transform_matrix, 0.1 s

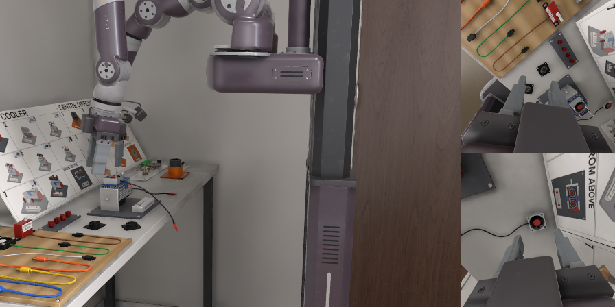R 520 -225 852, 7 -1 -100, 99 -15 7, 56. L 396 160 926, 23 -2 -97, 59 -80 15, 42. Base. Camera -41 1166 1159, 12 -97 -19, -99 -12 1
right matrix: 0.148 0.987 0.067 0.520 0.989 -0.148 -0.010 -0.225 0.000 0.068 -0.998 0.852; gripper: 0.056
left matrix: 0.776 0.586 0.234 0.396 0.606 -0.796 -0.017 0.160 0.176 0.154 -0.972 0.926; gripper: 0.042
base: 0.000 0.000 0.000

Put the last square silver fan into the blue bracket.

right matrix: 0.122 0.992 0.010 0.521 0.992 -0.122 -0.011 -0.231 -0.009 0.011 -1.000 0.826
left matrix: 0.868 0.459 0.190 0.403 0.470 -0.882 -0.016 0.151 0.160 0.103 -0.982 0.899
